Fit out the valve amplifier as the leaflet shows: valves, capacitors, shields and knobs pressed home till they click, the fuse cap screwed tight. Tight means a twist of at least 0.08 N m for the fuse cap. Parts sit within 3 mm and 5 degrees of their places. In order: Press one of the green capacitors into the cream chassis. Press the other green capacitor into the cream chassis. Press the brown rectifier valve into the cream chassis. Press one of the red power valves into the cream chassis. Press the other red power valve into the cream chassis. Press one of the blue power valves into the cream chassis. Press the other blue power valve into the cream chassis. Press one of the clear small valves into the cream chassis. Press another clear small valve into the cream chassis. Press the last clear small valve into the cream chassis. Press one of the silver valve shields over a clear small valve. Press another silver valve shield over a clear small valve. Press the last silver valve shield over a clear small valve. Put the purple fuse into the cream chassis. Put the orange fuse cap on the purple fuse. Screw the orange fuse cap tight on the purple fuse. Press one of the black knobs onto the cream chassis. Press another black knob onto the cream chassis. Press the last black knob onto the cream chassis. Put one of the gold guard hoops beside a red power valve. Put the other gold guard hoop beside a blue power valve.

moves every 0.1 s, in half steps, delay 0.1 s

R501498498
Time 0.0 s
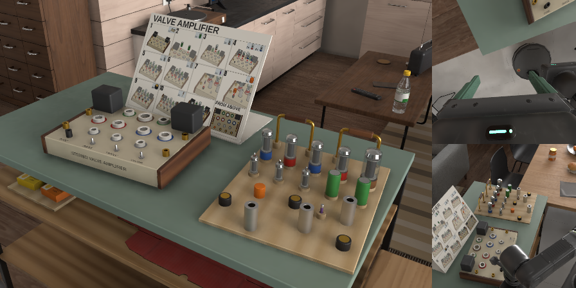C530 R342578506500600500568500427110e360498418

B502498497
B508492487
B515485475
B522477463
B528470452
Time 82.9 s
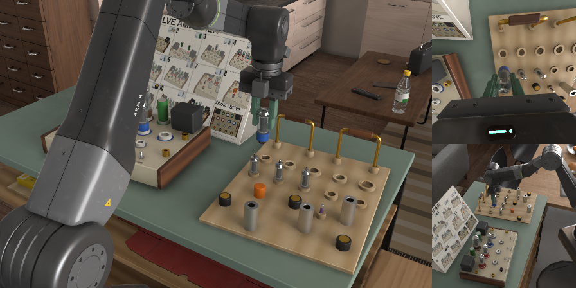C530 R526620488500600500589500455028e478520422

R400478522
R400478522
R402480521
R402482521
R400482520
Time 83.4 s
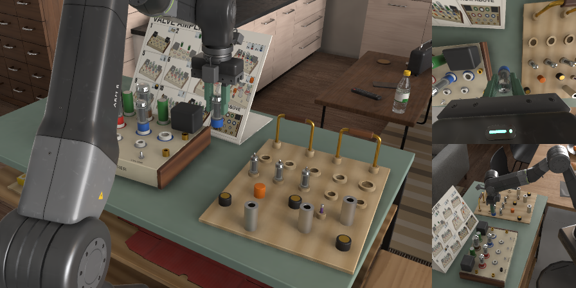C530 R499615495500600500589500455028e464515420

R402484521
R406486520
R420494517
R435498513
R455506509
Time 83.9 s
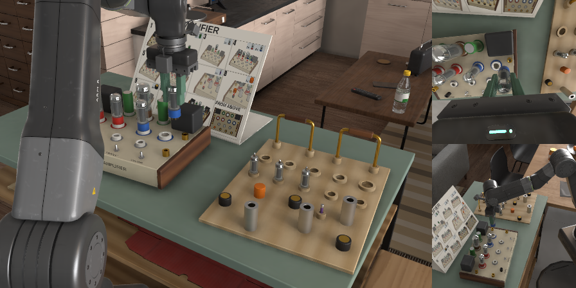C530 R474612500500600500589500455028e452513420

R472510505502500500500
R488506501
hold
hold
hold
hold
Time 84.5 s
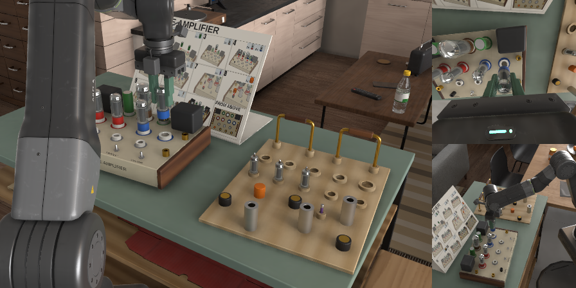C530 R469613502500600500589500455028e449514421

hold
R504500499
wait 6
R501518498
R501536498
R500546498
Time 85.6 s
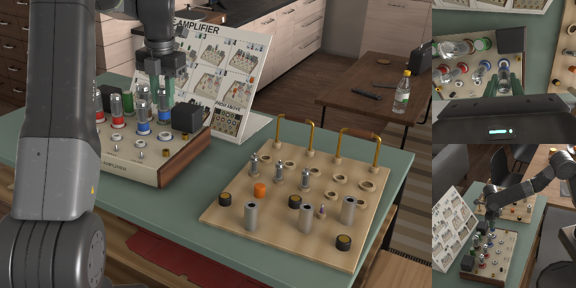C530 R469617502500600500589500455028e450515423

R500544498
R500536498
R501526498
R501522498
R501522498
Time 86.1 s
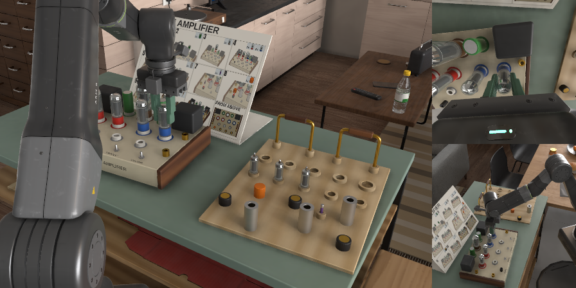C530 R469626502500600501589500455028e450518426

R501524498
hold
hold
R501512496
R501502496498500500517
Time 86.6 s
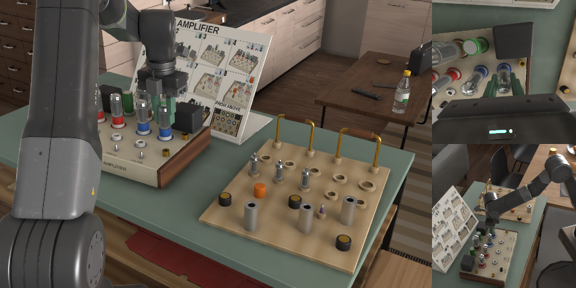C530 R469626502500600501589500455028e450518427

R501500496
hold
hold
hold
hold
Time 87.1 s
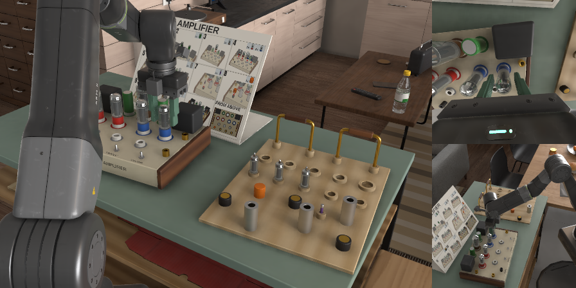C530 R469626502500600500589500455045e450518426

R500494498
R500480498
R501460498
R505440497
R509428496
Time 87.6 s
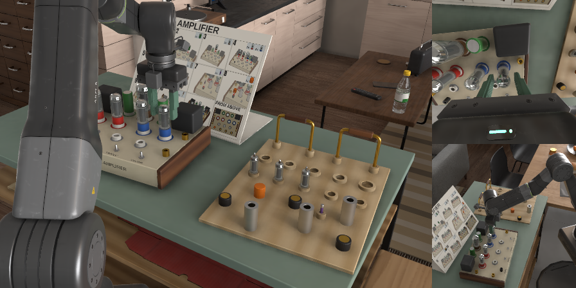C530 R469620502500600500589500455045e450516424

R517436492
R526454488500500500490
R539482483
R552506475
R566520468
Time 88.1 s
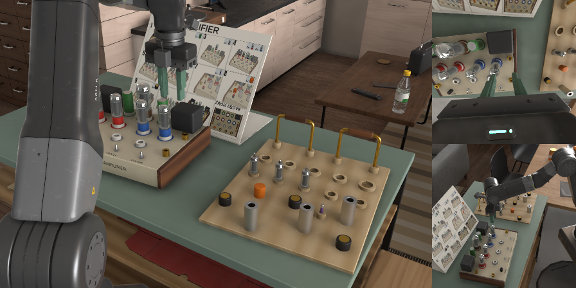C530 R478609498500600500589500455035e453512418

R582526464
R587530461
R589530460
R587528459
R587530461
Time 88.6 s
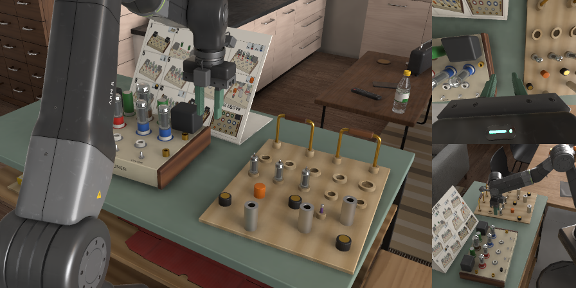C530 R499617489499600500589501455035e462513417

R585532461
R580534463
R566534468
R552532475
R533526484
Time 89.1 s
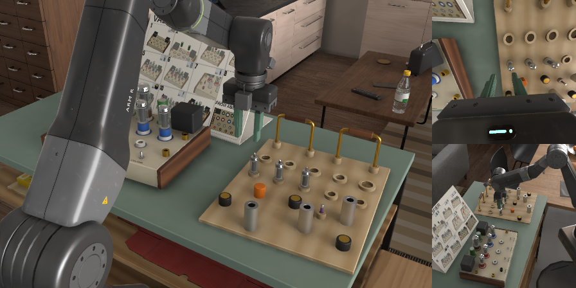C530 R520626479499600500589501455035e473516418

R517520492
R505510495
hold
hold
hold
R500500498
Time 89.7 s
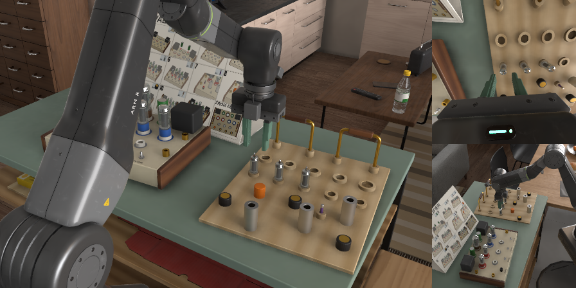C530 R524630478500600500589500455035e476518419

hold
R498500499
hold
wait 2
R498514499
R498532499
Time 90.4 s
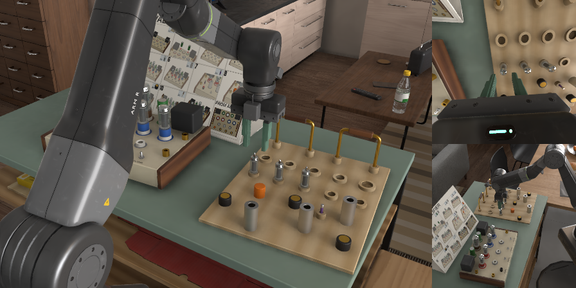C530 R524630478500600500589500455035e476518419

R500544498
R500544498
R499536496502500500500
R500524498
R500512498
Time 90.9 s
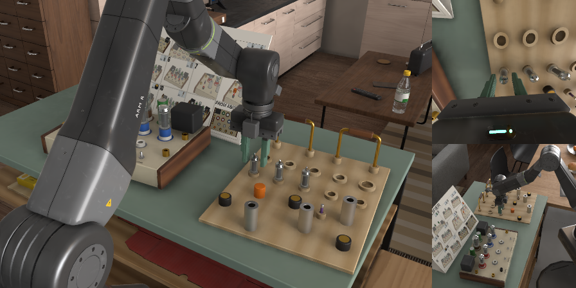C530 R523641478500600500589500455035e479522424

hold
hold
R498498499500500500466
hold
hold
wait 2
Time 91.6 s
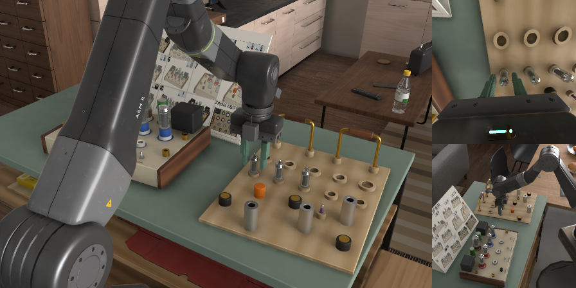C530 R523642478500600500589500455031e479523425

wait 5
R500496498
hold
hold
hold
R498478499
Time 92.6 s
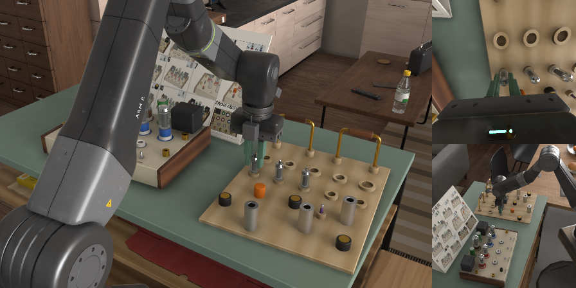C530 R523642478500600500589500455018e479522424

R493458497
R483444498
R467440500
R447442500
R426448501
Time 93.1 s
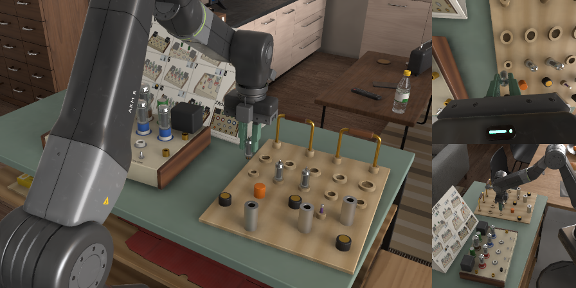C530 R518630478500600500589500455018e474517419

R411456505
R399464509
R396472512
R394478513
R394482519
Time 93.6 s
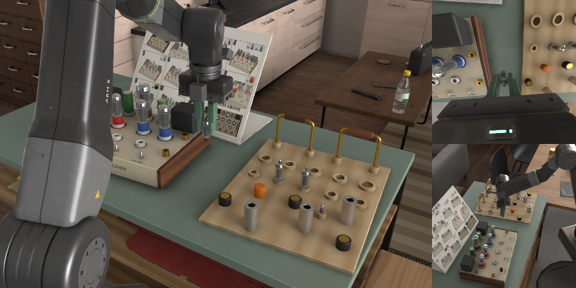C530 R492620481500600500589500455018e461509412

R394486523
R395490525
R396492529
R399492532
R400494536
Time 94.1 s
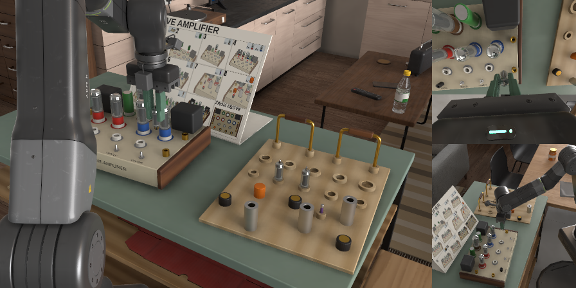C530 R463617489500600500589500455018e448508412

R400496538
R401496542
R404498545
R408500546
R421504541
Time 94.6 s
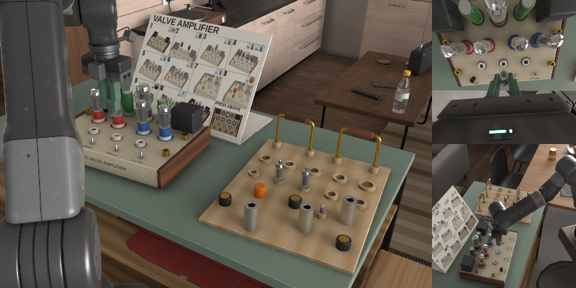C530 R436616501500600500589500455018e437513418

R437508536
R457510525
R475512514
R491508506
hold
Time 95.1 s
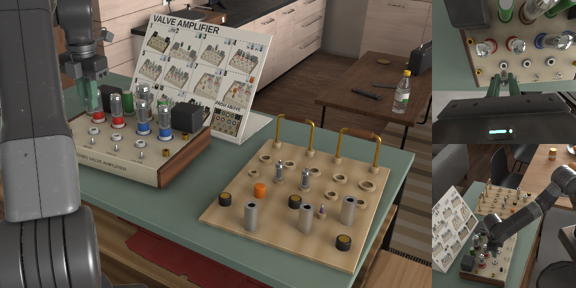C530 R422619508500600500589500455018e429519425

hold
hold
R501498498
hold
hold
R503498497
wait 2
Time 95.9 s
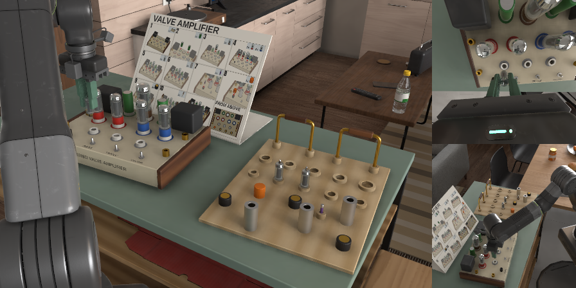C530 R422619508500600500589500455018e429519425

hold
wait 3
R502518500
R504536501500500498500
R504542501
R502538500
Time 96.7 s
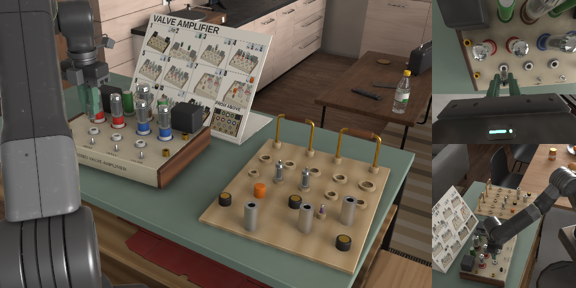C530 R423625509501600500589499455018e428521428

R501532498
R501528498
R501522498
R501520498
R501522498
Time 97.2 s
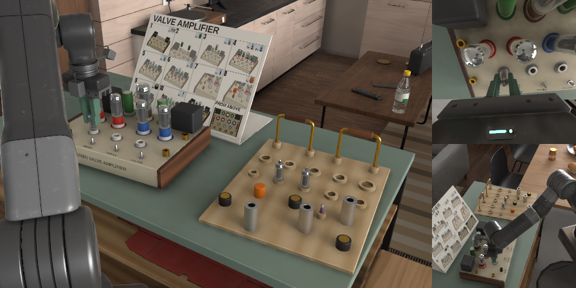C530 R423630509501600500589500455018e428523430

hold
R501520498500500500500
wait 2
R501510498
R501502498500500500516
R501500498
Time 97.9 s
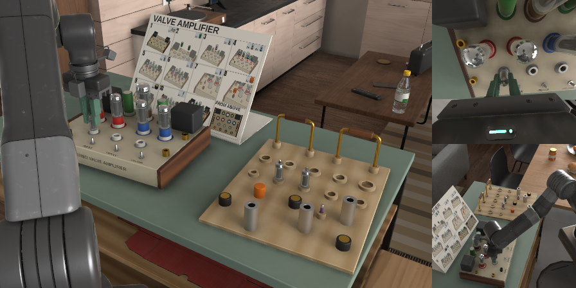C530 R423631509500600500589500455018e428523430

hold
hold
R501492498
R503476497
R505458497
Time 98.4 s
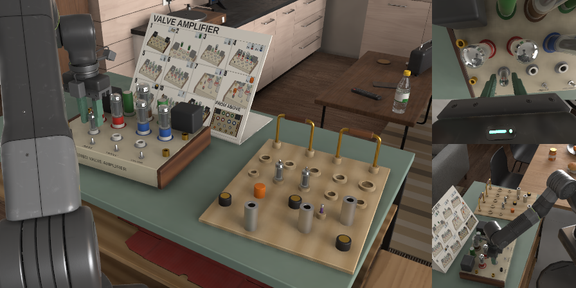C530 R423630509500600500589500455034e428523430

R510436491
R520426487
R538434477
R552456469
R571480461
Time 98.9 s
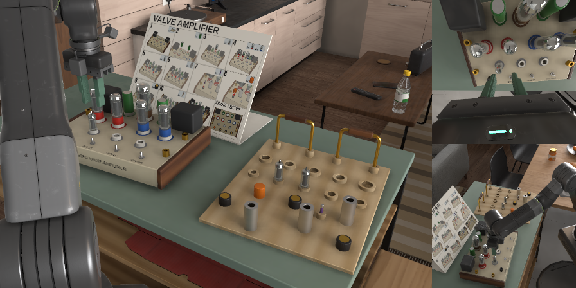C530 R427615506500600501589500455034e432516422

R584498453
R593506451
R596508453
R596508455
R598508454
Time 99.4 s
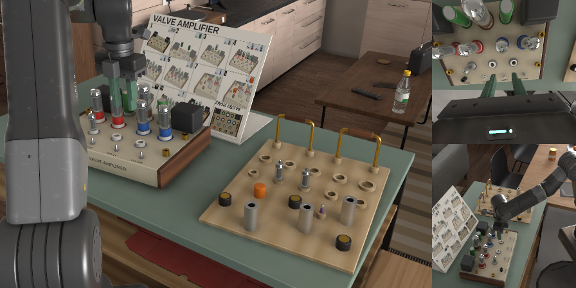C530 R450614494500600501589500455034e442509413

R599508458
R600510462
R600508464
R600508464
R601508468
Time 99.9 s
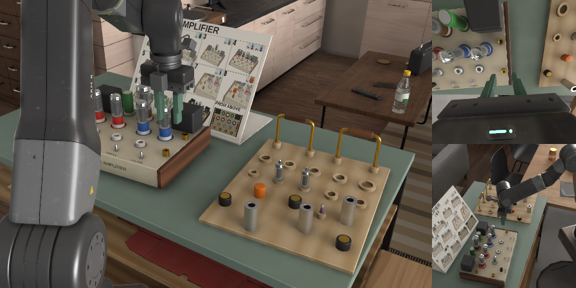C530 R480616482500600500589500455034e455507409

R602510472
R605508473
R605508475
R604510477
R602512480
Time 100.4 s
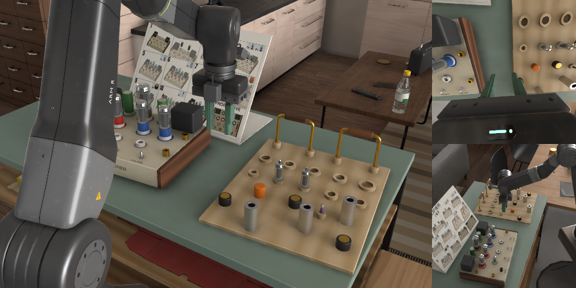C530 R508619475500600500589500455034e468510410

R601516482
R597520485
R582526489
R564530493
R538530495
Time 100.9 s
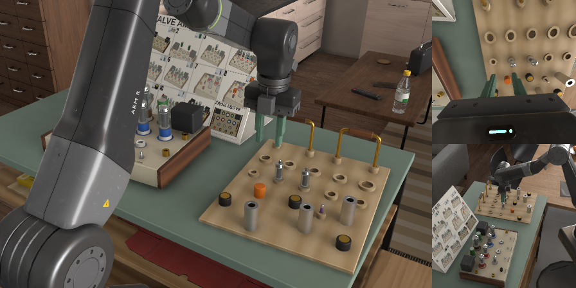C530 R532624471500600500589500455034e479515414

R518524496
R503512497
R500502498
hold
hold
hold
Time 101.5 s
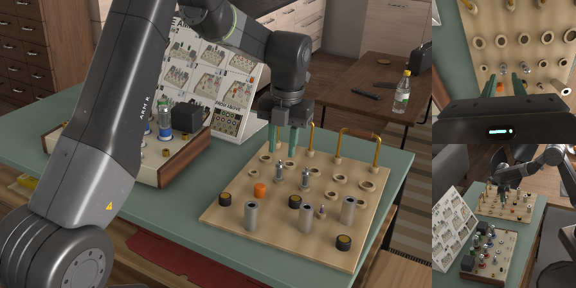C530 R538630471500600500589500455034e483519417

hold
R498498499
hold
R498498499
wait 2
R497514497
R495532495
R497544497
R500546498
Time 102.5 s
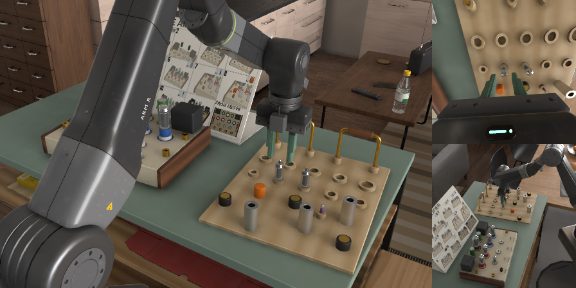C530 R537634471500600500589500455034e484520418

R500540498500500500500
R497528497
R497512497
R500500498500500500500
R500498500
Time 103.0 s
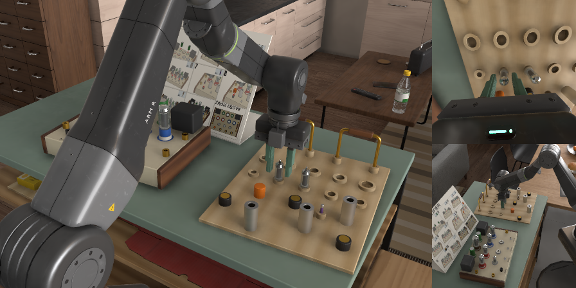C530 R537642470500600500589500455034e486523421

R500498498500500500466
R498498499
hold
hold
hold
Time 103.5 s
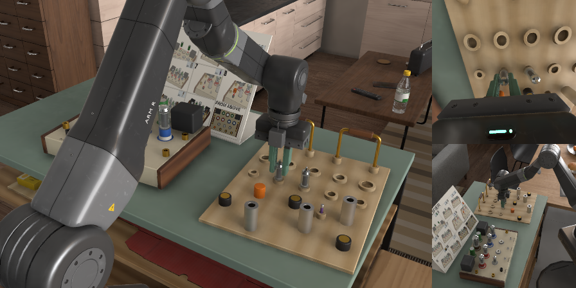C530 R537642471500600500589500455018e486524422

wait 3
R498480499
R496460499
R484448502
R469446507
R448446514
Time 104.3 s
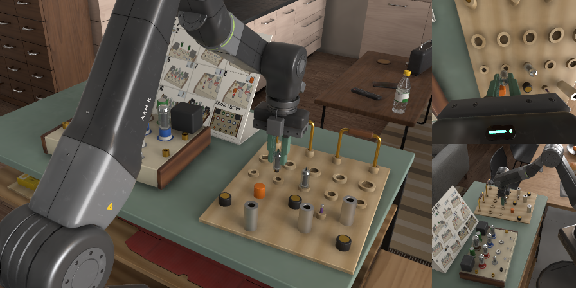C530 R535634471500600500589500455018e484520419

R428452519
R413458523
R405464525
R402472527
R402478527
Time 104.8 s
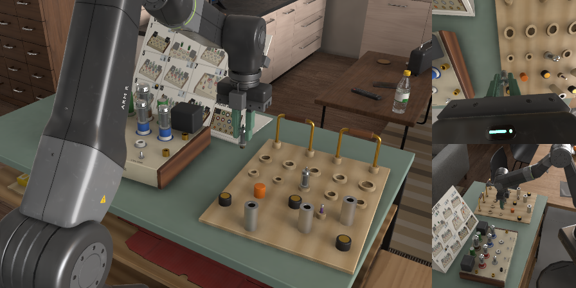C530 R513623478501600500589499455018e471513415

R402482527
R400486528
R400488528
R400488528
R400490528
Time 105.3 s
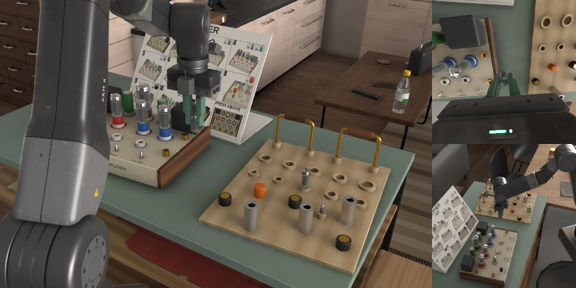C530 R486619486501600500589499455018e458510414

R400490528
R400492528
R400494528
R402496527
R406498527
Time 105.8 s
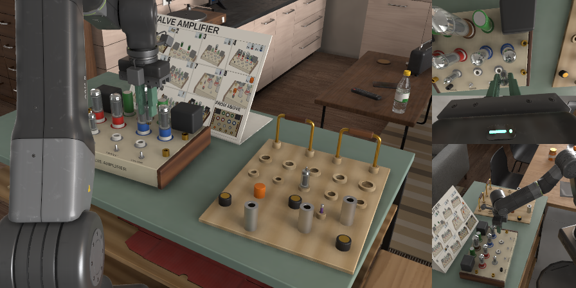C530 R458617495500600500589499455018e446511416

R417502524
R432506518
R455510511
R474512504
R488508503
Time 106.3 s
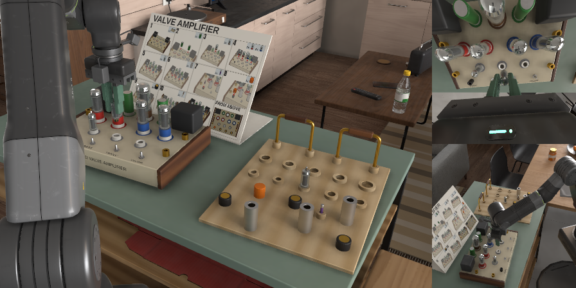C530 R439618500500600500589500455018e437514420

hold
hold
hold
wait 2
R505498497
hold
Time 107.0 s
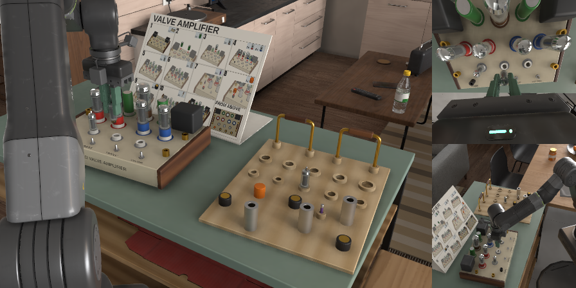C530 R438619500500600500589500455018e436514420

hold
R502500500
hold
hold
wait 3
R501508498
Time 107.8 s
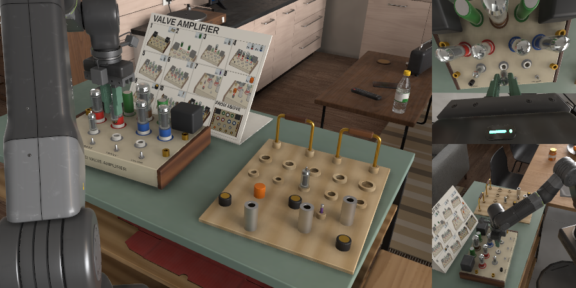C530 R439619500500600500589500455018e437514420

R502516500
R502520500
R501518498
hold
R501502498
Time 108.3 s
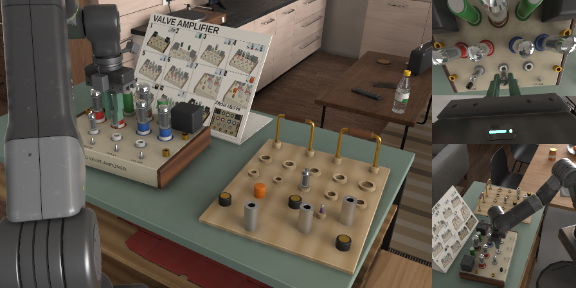C530 R439624500500600500589500455018e436515422

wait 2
R501504498
R501508498
R500510500
R500510500
hold
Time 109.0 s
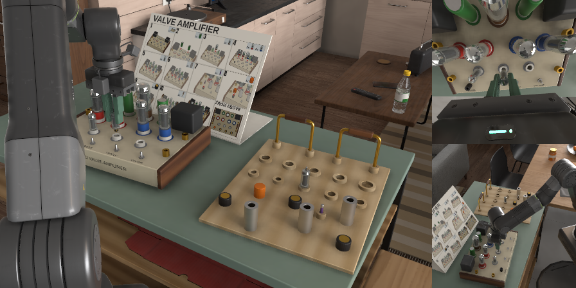C530 R439625500500600500589500455018e436516423

R501500498
hold
hold
R501504498
R501508498
R501510498
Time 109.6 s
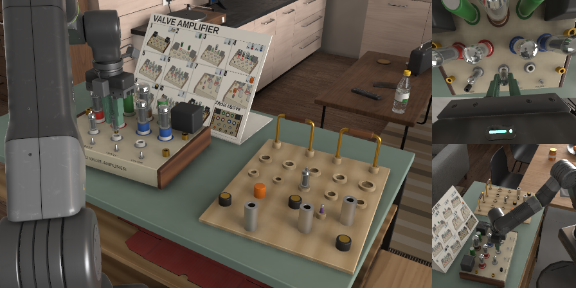C530 R439627500500600500589500455018e436517424

R502510500
hold
R501502498
hold
hold
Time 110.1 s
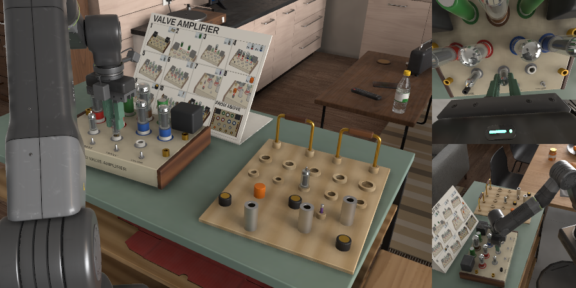C530 R439629500500600500589500455018e436517425

R501504498
R501508498
R501512498
R501510498
hold
hold
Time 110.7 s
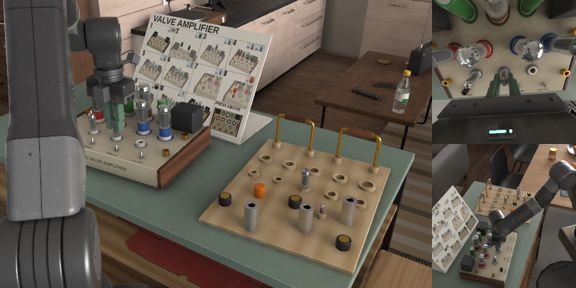C530 R439630500500600500589500455018e436518425

R501514498
R501516498
R501520498
R501524498500500500500
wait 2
R503510497
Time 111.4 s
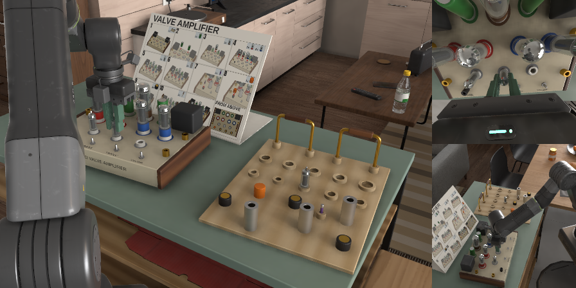C530 R439630501500600500589500455018e436518426

R503502497500500500516
R503498497
hold
hold
R501496498
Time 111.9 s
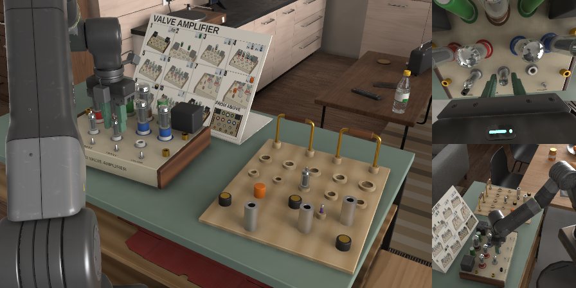C530 R439630500500600500589500455034e436518425

R501480498
R503460497
R511438495
R521424493
R536434487
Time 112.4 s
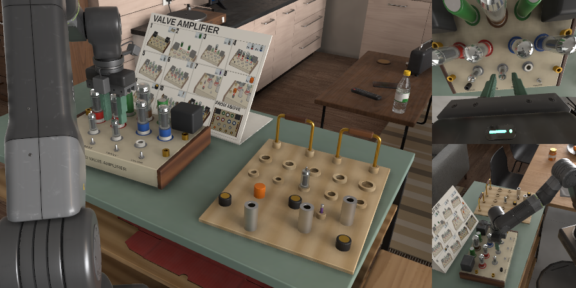C530 R440622500500600500589500455034e437515421

R551456482
R571482477
R584500472
R593508468
R597512467
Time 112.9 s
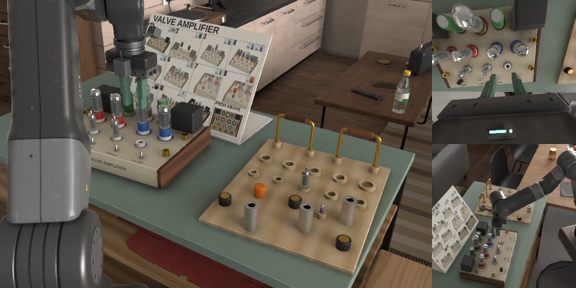C530 R456613495500600500589500455034e444510414

R599512466
R599512466
R599510466
R599512466
R597512467
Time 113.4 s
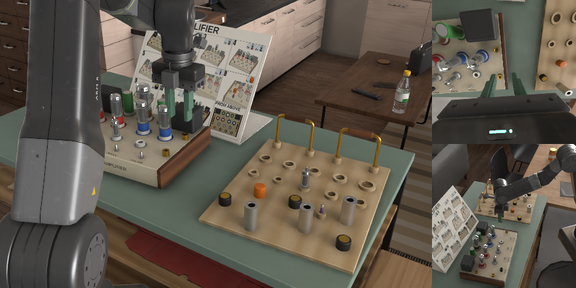C530 R483616486499600500589501455034e455509412

R597512467
R597510467
R597510467
R597512467
R596512465
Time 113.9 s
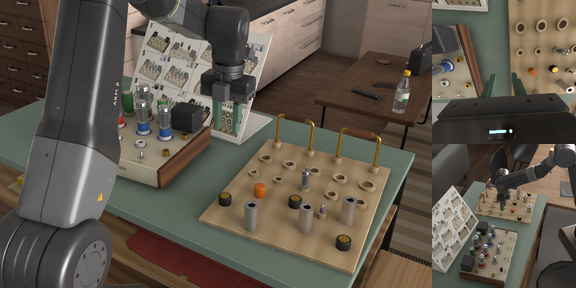C530 R509619477499600500589501455034e467511412

R596512465
R597514467
R595516467
R589518469
R576518474
